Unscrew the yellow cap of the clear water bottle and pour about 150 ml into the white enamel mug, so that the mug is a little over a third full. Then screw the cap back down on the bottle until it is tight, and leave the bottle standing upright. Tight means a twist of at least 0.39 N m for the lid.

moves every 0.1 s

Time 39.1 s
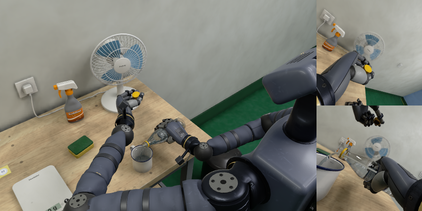C541 R501728471440564549460424551015t515525622i521561624m504550624r488556621l472585609e614711466 L482675471563509577577500437002t517464622i517439624m506455562r490457556l478458551e456661342

hold
hold
hold
hold
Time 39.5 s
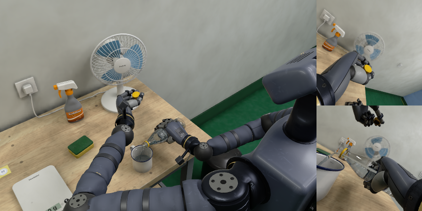C541 R501728471440564549460424551015t515525622i521561624m504550624r488556621l472585609e614711466 L482675471563509577577500437002t517464622i517439624m506455562r490457556l478458551e456661342

hold
hold
hold
hold
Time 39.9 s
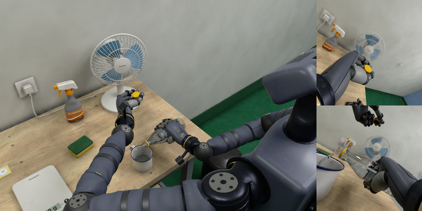C541 R501728471440564549460424551015t515525622i521561624m504550624r488556621l472585609e614711466 L482675471563509577577500437002t517464622i517439624m506455562r490457556l478458551e456661342

hold
hold
hold
hold
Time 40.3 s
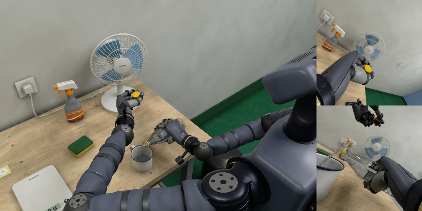C541 R501728471440564549460424551015t515525622i521561624m504550624r488556621l472585609e614711466 L482675471563509577577500437002t517464622i517439624m506455562r490457556l478458551e456661342

hold
hold
hold
hold
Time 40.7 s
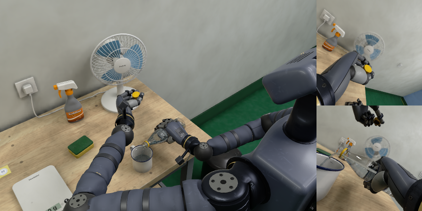C541 R501728471440564549460424551015t515525622i521561624m504550624r488556621l472585609e614711466 L482675471563509577577500437002t517464622i517439624m506455562r490457556l478458551e456661342

hold
hold
hold
hold
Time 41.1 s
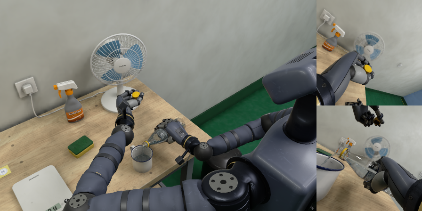C541 R501728471440564549460424551015t515525622i521561624m504550624r488556621l472585609e614711466 L482675471563509577577500437002t517464622i517439624m506455562r490457556l478458551e456661342

R500498500500500499500
R501498500501500498500
hold
R501498500501500499500
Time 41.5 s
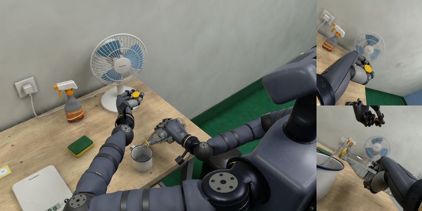C541 R501728471441564550459424550015t515525622i521561624m504550624r488556621l472585609e614711467 L482675471563509577577500437002t517464622i517439624m506455562r490457556l478458551e456661342

hold
hold
hold
R500499499
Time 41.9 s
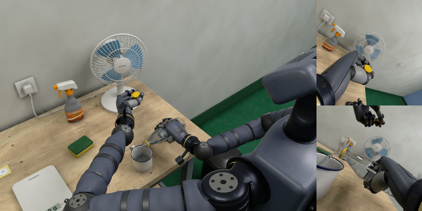C541 R501728471442564550459424549015t515525622i521561624m504550624r488556621l472585609e614711467 L482675471563509577577500437002t517464622i517439624m506455562r490457556l478458551e456661342

hold
hold
hold
hold
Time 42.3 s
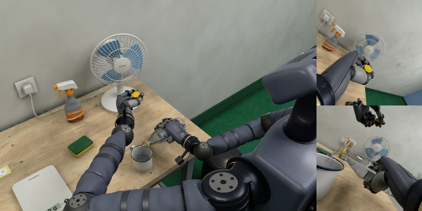C541 R501728471442564550459424549015t515525622i521561624m504550624r488556621l472585609e614711467 L482675471563509577577500437002t517464622i517439624m506455562r490457556l478458551e456661342

hold
hold
hold
hold
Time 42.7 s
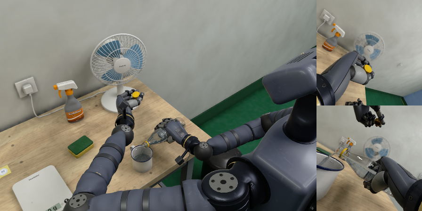C541 R501728471442564550459424549015t515525622i521561624m504550624r488556621l472585609e614711467 L482675471563509577577500437002t517464622i517439624m506455562r490457556l478458551e456661342

hold
hold
hold
hold
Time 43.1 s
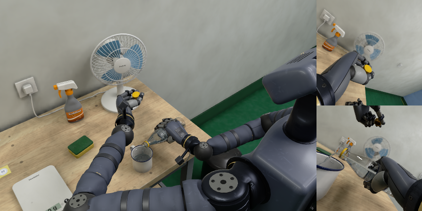C541 R501728471442564550459424549015t515525622i521561624m504550624r488556621l472585609e614711467 L482675471563509577577500437002t517464622i517439624m506455562r490457556l478458551e456661342

hold
hold
hold
hold
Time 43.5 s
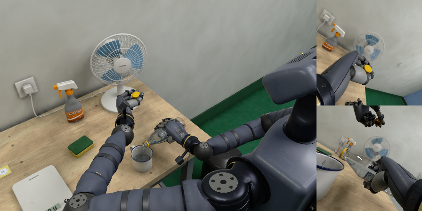C541 R501728471442564550459424549015t515525622i521561624m504550624r488556621l472585609e614711467 L482675471563509577577500437002t517464622i517439624m506455562r490457556l478458551e456661342

hold
hold
hold
hold
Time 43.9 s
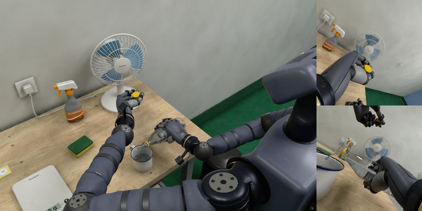C541 R501728471442564550459424549015t515525622i521561624m504550624r488556621l472585609e614711467 L482675471563509577577500437002t517464622i517439624m506455562r490457556l478458551e456661342

hold
hold
hold
R500502499497500503500
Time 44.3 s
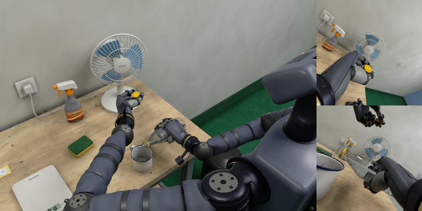C541 R501728471442564550459424549015t515525622i521561624m504550624r488556621l472585609e614711467 L482675471563509577577500437002t517464622i517439624m506455562r490457556l478458551e456661342

R500505499493500507500e502502498
R499508498489500511500e503505495
R499509497486500514500e505507492
R500499496485500516500e507507492
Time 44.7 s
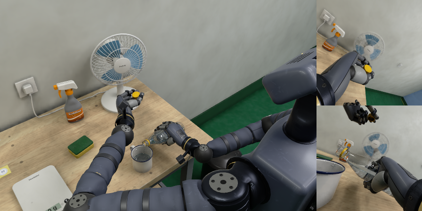C541 R500731470432561541470426561015t515525622i521561624m504550624r488556621l472585609e616713464 L482675471563509577577500437002t517464622i517439624m506455562r490457556l478458551e456661342

R501488497485500516500e507504495
R502484499484500516500e507503497
R502485500484500516500e506503497
R502488501485501516500e506504495 Lt499484494
